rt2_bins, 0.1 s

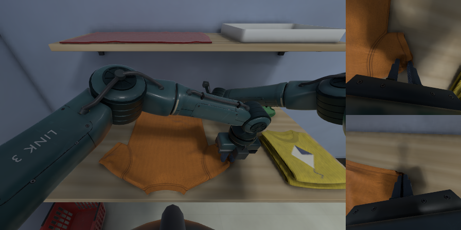R 688 -115 798, 65 28 -71, 40 -91 1, 3. L 393 -193 795, 12 -1 -99, -1 -100 1, 21. Base. Head 0 38. Camera 115 0 1206, 79 0 -61, 0 -100 0

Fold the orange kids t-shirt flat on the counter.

0 128 128 128 128 128 128 247 128 129 128 128 128 128 212 128 128 128 128 128
